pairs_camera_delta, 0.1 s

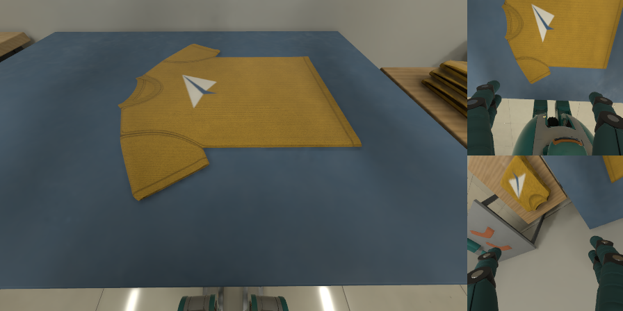R 395 -440 34, 46 30 84, -76 -36 54, 126, tips 0 -75 146, 12 74 147, -12 74 147. L -73 -202 33, 0 57 82, 100 0 0, 126, tips 0 75 145, 12 -74 147, -12 -74 147. Base. Head 0 55. Camera 228, 0 -57 -82

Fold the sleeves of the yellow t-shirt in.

R: position x=-24 y=-19 z=+14 rotation rx=+5.7 ry=+5.7 rz=+1.2 | L: position x=+0 y=+0 z=+1 rotation rx=-0.1 ry=+0.0 rz=+0.0 | base forward=+0 left=+0 turn_left=+0.0
